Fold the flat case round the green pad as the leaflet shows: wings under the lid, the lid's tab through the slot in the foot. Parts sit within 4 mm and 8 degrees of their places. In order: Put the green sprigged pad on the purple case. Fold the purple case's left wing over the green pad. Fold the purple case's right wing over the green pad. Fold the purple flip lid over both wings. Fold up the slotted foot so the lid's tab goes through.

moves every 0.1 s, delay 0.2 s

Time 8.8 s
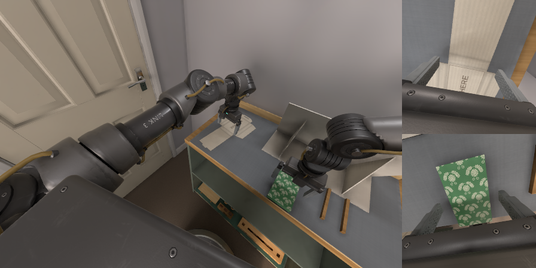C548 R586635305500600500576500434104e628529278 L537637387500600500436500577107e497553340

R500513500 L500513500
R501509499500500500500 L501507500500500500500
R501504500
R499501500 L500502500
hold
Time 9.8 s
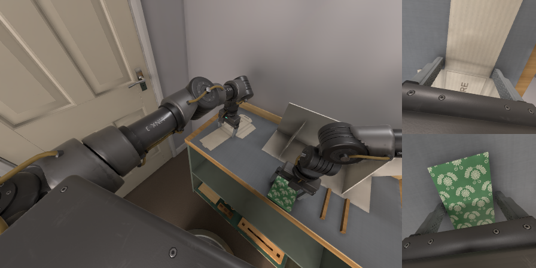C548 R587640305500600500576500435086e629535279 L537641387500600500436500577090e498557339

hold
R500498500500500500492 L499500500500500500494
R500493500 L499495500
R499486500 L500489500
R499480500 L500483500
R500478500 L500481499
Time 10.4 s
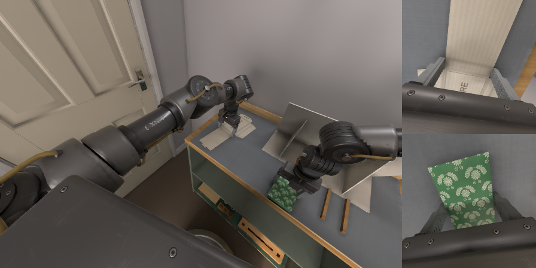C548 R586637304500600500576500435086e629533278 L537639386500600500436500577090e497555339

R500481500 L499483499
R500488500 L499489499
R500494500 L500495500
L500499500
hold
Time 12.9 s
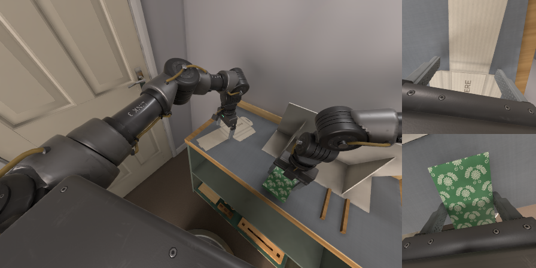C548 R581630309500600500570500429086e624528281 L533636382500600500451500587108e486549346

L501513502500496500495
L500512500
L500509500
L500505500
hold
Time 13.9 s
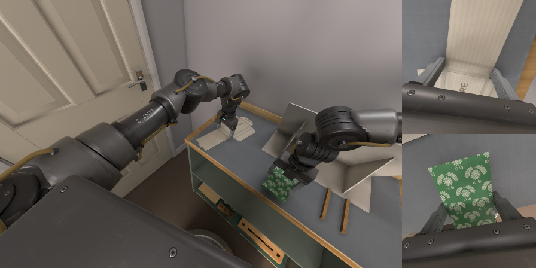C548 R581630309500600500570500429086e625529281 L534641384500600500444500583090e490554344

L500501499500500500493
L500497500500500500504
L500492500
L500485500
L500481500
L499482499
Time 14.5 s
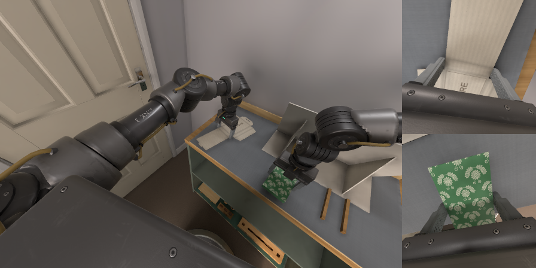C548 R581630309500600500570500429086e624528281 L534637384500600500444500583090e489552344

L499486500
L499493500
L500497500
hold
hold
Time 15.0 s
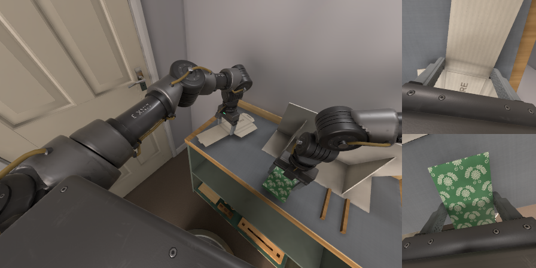C548 R581630309500600500570500429086e624528281 L534633383500600500444500583090e489548345

L497501497500502500500
R499499500 L494502493500505500500
R495500503500501500500 L490503490500511500500
R491500507500502500500 L488503488500518500500
R487500510500505500500 L487502486500524500500
R485500512500509500500 L487502485499527500500e479490508
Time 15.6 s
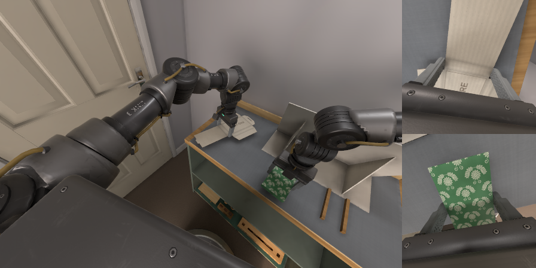C548 R579631311500600500569500428086e623529283 L531634380500600500457499590090e481547348

R483500513500512500500 L487502485499528500500e482489506
R483499514500515500500 L488502486500528500500
R482499514500516500500 L488502487500527500500
R483499514500516500500 L488502487500527500500
R483499514500516500500 L489502488500527500500
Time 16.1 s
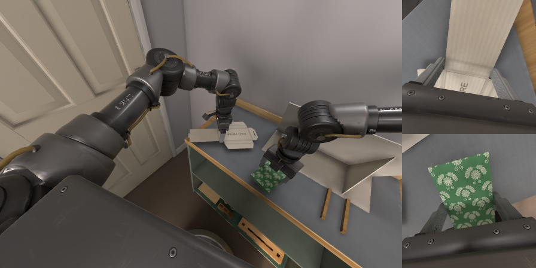C548 R571631317500600500552500415086e615530289 L525635373500600500504500600090e472542352

R483499513501516500500 L490502488500528500500
R483499513501516500500 L490502488499528500500
R483499513500516500500 L491503489499527500500e492492501
R483499514500516500500 L492503490500524500500
R483499514500516500500 L492504491500519500500
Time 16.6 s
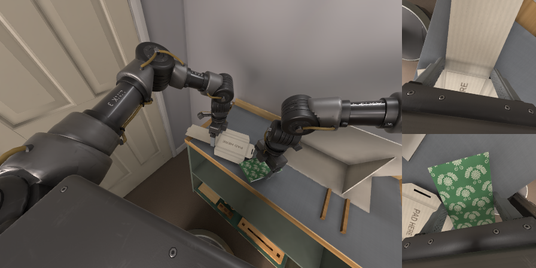C548 R562630324500600500526500403086e608533294 L520636367500600500550500586090e466539353

R483499514500516500500 L492505492500513500500
R482499513500516500500e481502509 L493506493500506500500
R483500513500516500500e480502509 L496507495500502500500
R483500514500516500500 L499507498
R483500514500516500500 L500506500
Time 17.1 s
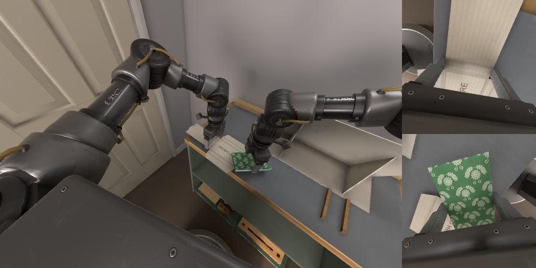C548 R553630332500600500494500400086e598534299 L516639363500600500567500574090e464539353

R483501513501515500500 L501505500500500500512
R483500513501516500500 L500503500
R484500513500516500500 L499500500
R484501513500516500500 L497495502
R485502513500516500500 L493491503500500500484
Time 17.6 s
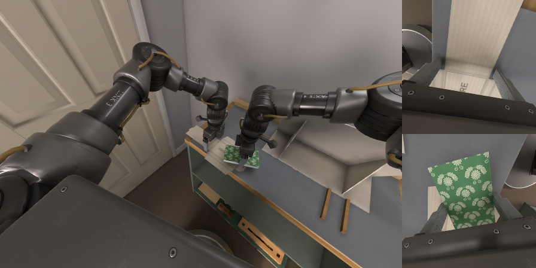C548 R545631338500600500469500405086e589538303 L516641363500600500567500574102e464540354

R486502511500516500500 L485489496
R486502510500516500500 L477491485500500500466
R487503509501515500500 L474495475
R488503509501515500500 L474499470500500500476e477494502
R490504508500512500500 L474501469
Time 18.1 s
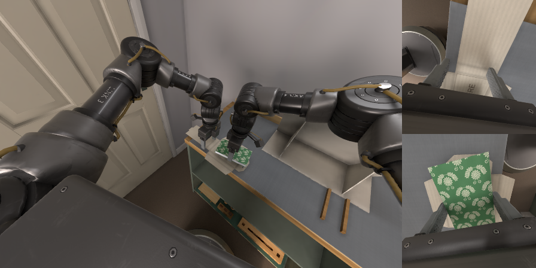C548 R538632344500600500444500417086e580542306 L508637359500600500567500574068e455537355

R491504507500509500500 L474500469500500500477
R492505506500505500500 L474500468
R494503505 L474500469499500500484
R497502502 L478501473
L483501479
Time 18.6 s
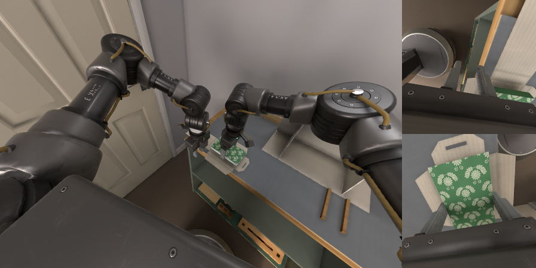C548 R533635347500600500433500426086e574545307 L495637343501600500567499574020e444536355

L491500487500500501500
R501499500
hold
hold
hold
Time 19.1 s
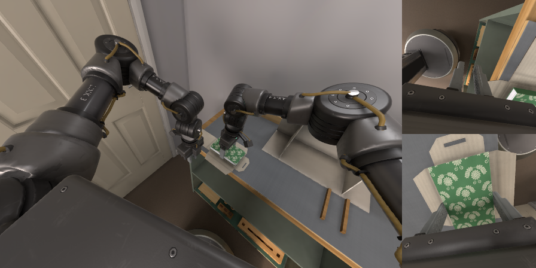C548 R533635348500600500433500426086e574545307 L490637337500600500567500574020e442536355

R500502500
R500506500
R500509500 L500500500
R501510500
R501508500500501500500
R500505500500501500512
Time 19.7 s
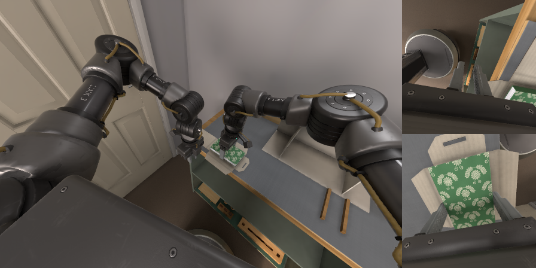C548 R533638348500600500433500426086e573547307 L490637337500600500567500574020e442536355

R500502500
hold
hold
R500498500
R500490500
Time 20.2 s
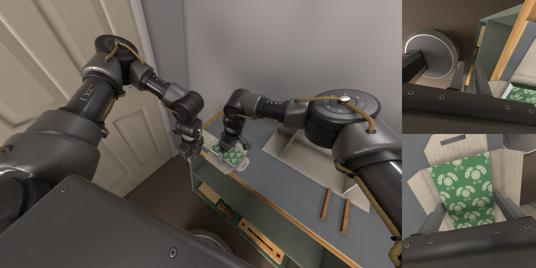C548 R533640348500600500433500426098e573549307 L490637337500600500567500574020e442536355

R501482499500500500486
R505484498503500503500e517488497
R509493496506500506471e534494494 L501500498
R512499497509500510500e548501490 L506500494
R512501497510499512480 L511500489e515498499
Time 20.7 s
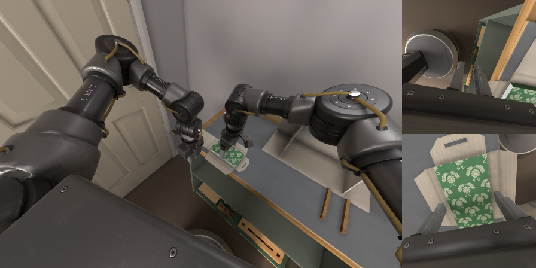C548 R535635348498600503433500426081e581545306 L491638337500600500567500574020e443537356

R512499497511499513500 L516499484e522496499
R510499496511500513485 L520500480500500500496e529499498
R510498496512500513500 L523501481e532501497
R510498497512500513488 L525501485500500500489
R508501498510500512500 L526502495
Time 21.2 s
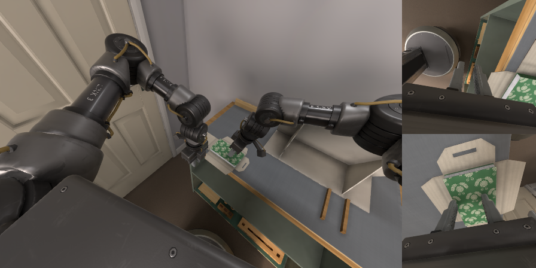C548 R540634346478595520433500426040e606549298 L497637330500600500567500574016e454536355

R505504499508500510496 L525503504500500500494
R501506500505500506500 L520503509
R499506500 L514503509
L507501505
hold
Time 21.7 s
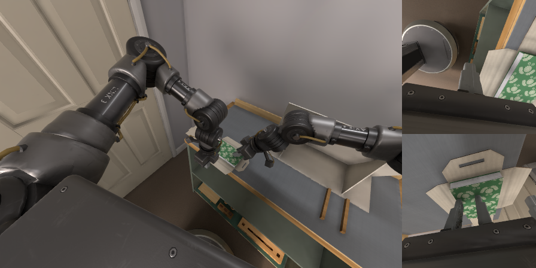C548 R543635345463586534433500426025e618557290 L509639330499600500567500574000e463538353

L501500501
hold
hold
L499504501
L499508503
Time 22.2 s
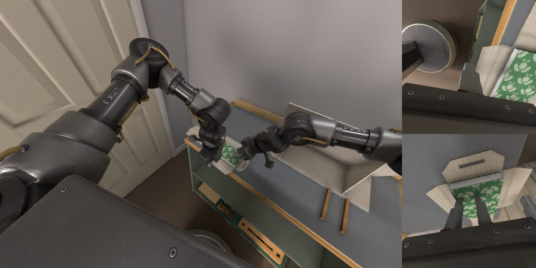C548 R543635346463586534433500426025e619557290 L510639331500600500567500574000e464538354

L501507505
L503503505
L503498504
L502495502
L502491502
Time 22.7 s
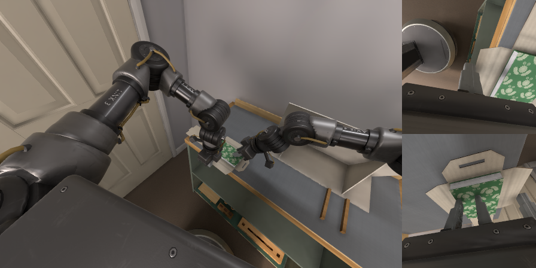C548 R543635345463586534433500426025e619557290 L511641332500600500567500574000e464540354

L503488503500500499500
L504485504
L506483507499500499500
L509482510497500496500
L511484512494500493500
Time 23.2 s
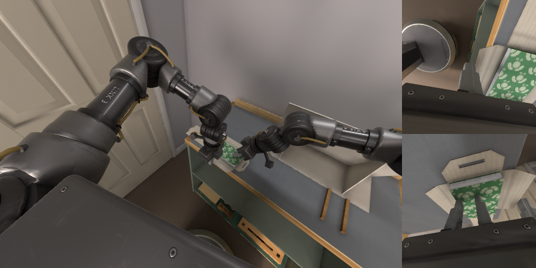C548 R543635346463586534433500426025e619557290 L512635334500600499567501574000e463535353

L513487515492500490500
L514491516492499490500e477503504
L514495517492499490500e482506503
L513499516492500491500
L512502515492500491500
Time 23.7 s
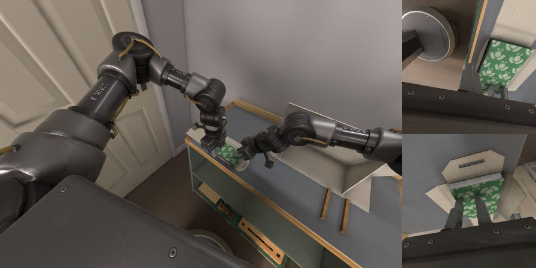C548 R543635345463586534433500426025e619557290 L518629340513598488567500574000e453535355

L510505513492500490500
L508509510492500490500
L506511508493500491500
L504512505495500495500
L502511502
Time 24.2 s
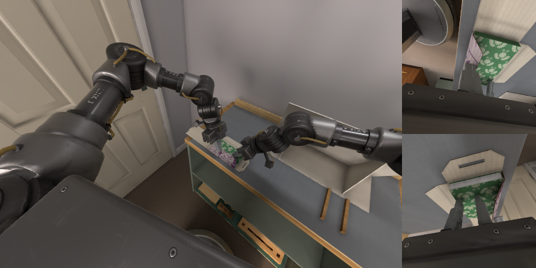C548 R543635346463586534433500426025e619557290 L523632346530592473567500574000e445544357

L500509500
L499507500
L499505500
hold
hold
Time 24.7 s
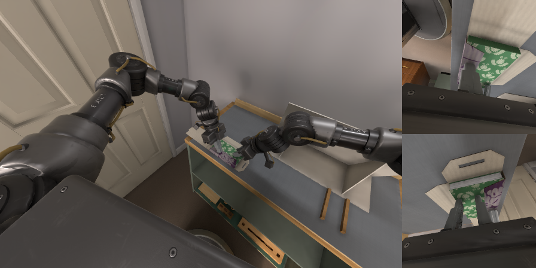C547 R543635346463586534433500426025e619557290 L524635347532591472567500574000e445547357

R500499501496500497500
R503495504493500493492
R511496512491500489500
R520501519489500488485
R525504522488500487500
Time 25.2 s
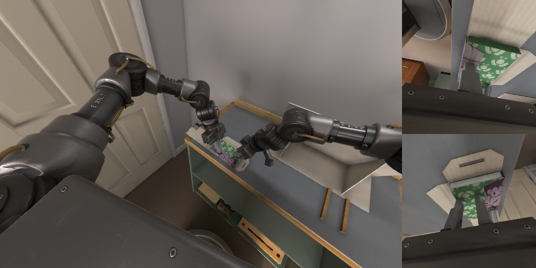C547 R545634347470591527433500426020e613552294 L524635347532590472567500574000e445547357

R527505522488500487491
R526505522488500487500
R525507521488500487500
R518508516490500488500
R511511510493500490500
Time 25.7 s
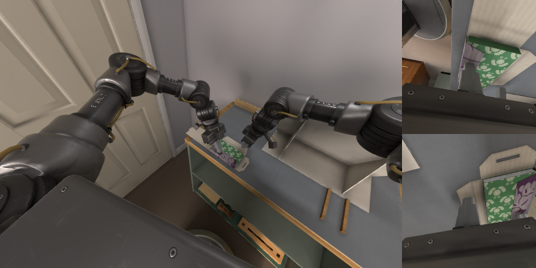C547 R558637358491599507433499426000e593547303 L524635347532590471567500574000e445547357

R504512504496500494500
R501510501
R499506498
R497503497
R497499497
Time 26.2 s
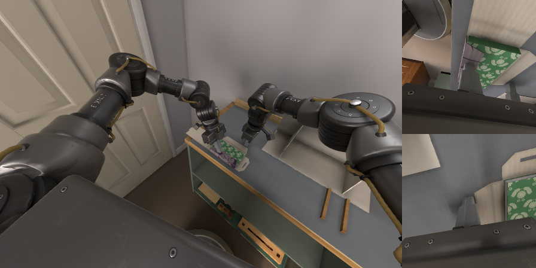C548 R560641360500600500433500426000e581550306 L524635347532590471567500574000e445547357

R498496498
R498492499
R498489498
R496485496e504486498
R494483494500500501500e508483497
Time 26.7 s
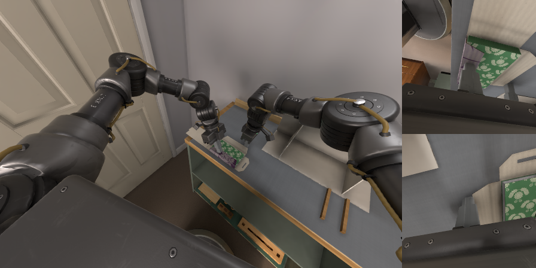C548 R560639359500600500433501426000e582548306 L524635347532590471567500574000e445547357

R492484491504500505500
R489485489508500510500
R487488487511500513500
R486491485511500514500
R486495484511500513500
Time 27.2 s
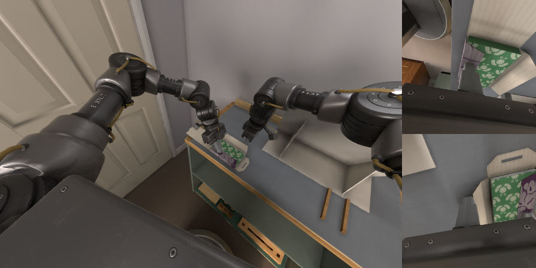C548 R556631356492599508432501426000e598543301 L524635347532590471567500574000e445547357

R486498484511500513511
R484501483512500513500
R483502482511500514526
R483504482511499514500
R486506484511499512514
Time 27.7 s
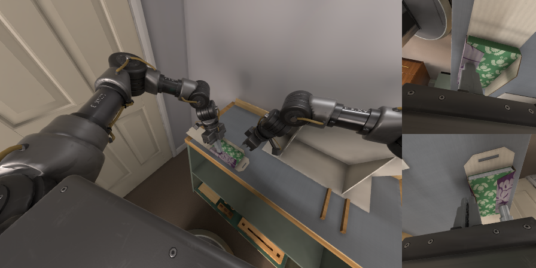C548 R549629347470591529432501427016e618551291 L524635347532590471567500574000e445547357

R489509486507500508500
R490510489
R493510494e498505501
R496509497
R499507500
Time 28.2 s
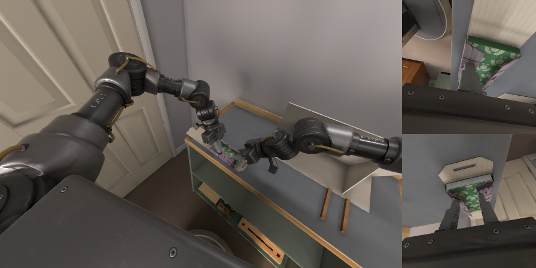C547 R542632340458582539432500426038e625561285 L524635347531591471567500574000e445547357

R500506500
hold
hold
L499498501500499500512
L497493503501499501532
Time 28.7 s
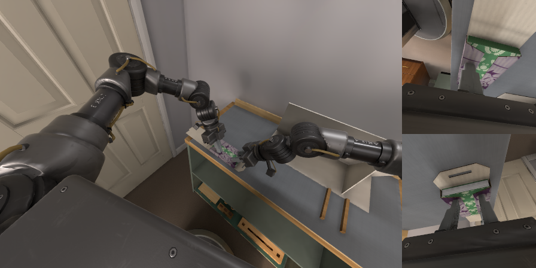C547 R542635340457582539432500426038e625562285 L524635347532591472567500574000e445547357

L489493514503500504500
L481497526506501507540
L475501535508500509500e504483498
L472503537509500510532
L472503538510500511500
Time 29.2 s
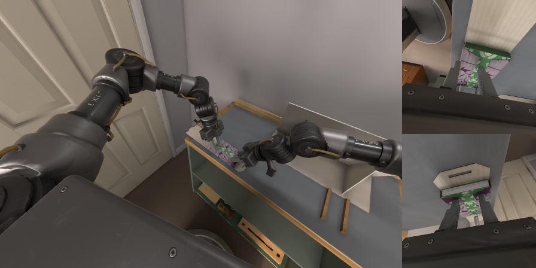C548 R542635340457582539432500426038e625561285 L518633354526594477567500574048e445542357

L472504537510500511527
L472504537510500511500
L472504536509501510516
L476508531508501508500
L479514526506500507500
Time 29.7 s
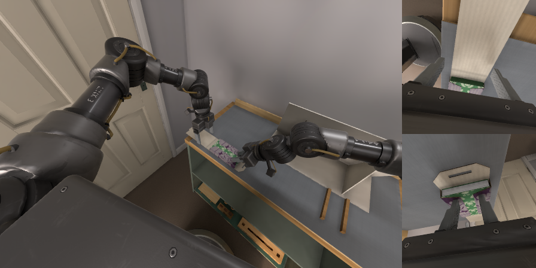C548 R542635340457582539432500426038e625562285 L504635373508599493567500574099e448537356

L486516516
L493514509e499514502
L497508503501500500500
L499504501
hold
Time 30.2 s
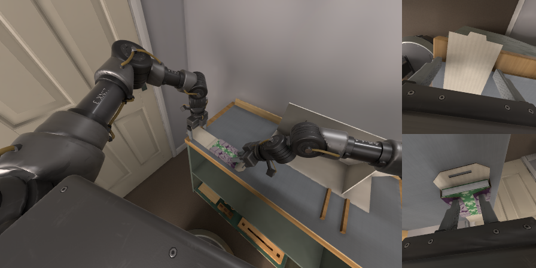C548 R542635339457582539432500426038e625561285 L496641382500600499567500574102e448542356

L500502500500500501487
hold
L500501500500500500500
hold
L500501500500500500497
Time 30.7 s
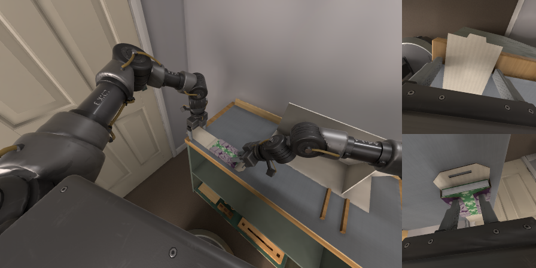C547 R542635340457582539432500426038e625562285 L496641382500600500567500574090e449542356

L500497500502500503500
L500492500505500506500
L501485499509500510500
L502480498511500512500
L504477497508500509500
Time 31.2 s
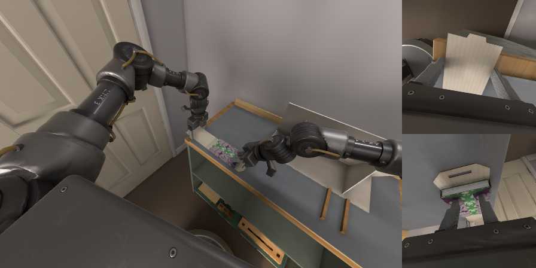C548 R542635339457582539432500426038e625561285 L496639382495600505567500574090e453539355

L506476496
L507477495
L506481495499500500510
L504489496500500500509
hold
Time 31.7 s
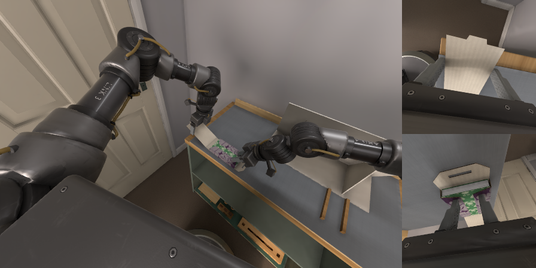C548 R542635340457582539432500426038e625562285 L498628380485598514568500574091e458531353

hold
L500500501
hold
hold
hold
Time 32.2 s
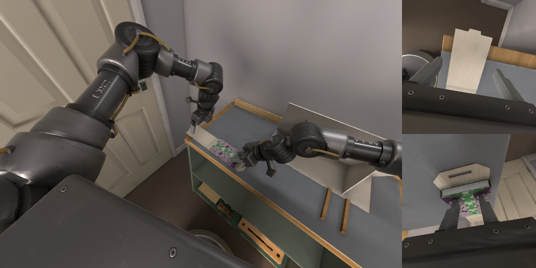C548 R542635340457582539432500426038e625562285 L499626379485598514567500574100e459530353

L497507503498500497500
L493514506495500495503
L489521510492500492500
L488524511491500491500
L490525510492500491500
L493524507495500493500
